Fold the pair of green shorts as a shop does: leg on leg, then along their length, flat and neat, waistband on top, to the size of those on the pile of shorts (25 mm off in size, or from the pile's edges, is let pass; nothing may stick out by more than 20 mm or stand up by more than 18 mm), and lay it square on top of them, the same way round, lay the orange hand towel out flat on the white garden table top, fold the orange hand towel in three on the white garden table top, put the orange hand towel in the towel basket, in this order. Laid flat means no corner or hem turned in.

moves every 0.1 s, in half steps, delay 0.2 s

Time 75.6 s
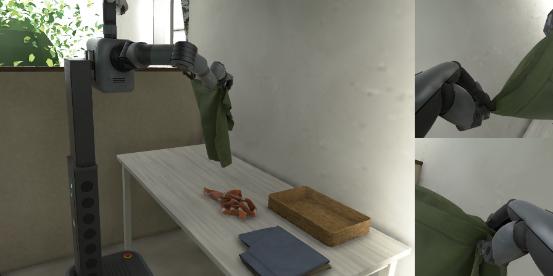C515 R521548712500583556557454569000t518547619i525561625m506559625r487553621e474504587 L476544788546587481412547504000t512460622i524452624m506452625r487452621e344504796

R500496498500500498500 Le500498500
L498502502
R498502500
hold
hold
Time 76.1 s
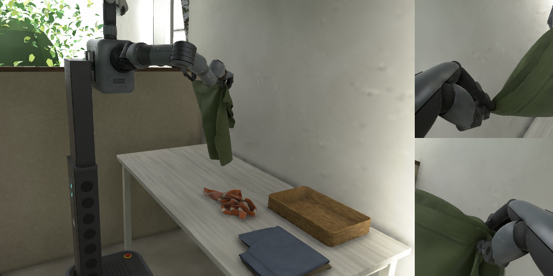C515 R521546712502583556556453568000t518547619i525561625m506559625r487553621e473504587 L478546788546587483412547500000t511460622i524452624m506452625r487452621e345504796

hold
hold
hold
hold
hold
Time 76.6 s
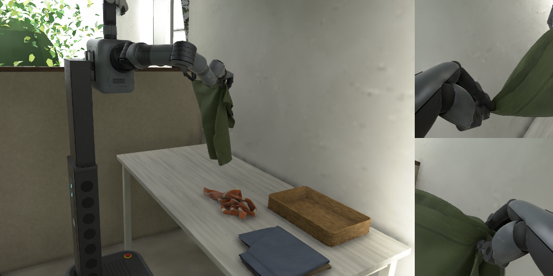C515 R521546712502583556556453568000t518547619i525561625m506559625r487553621e473504587 L478546788546587483412547500000t511460622i524452624m506452625r487452621e345504796

hold
hold
hold
hold
hold
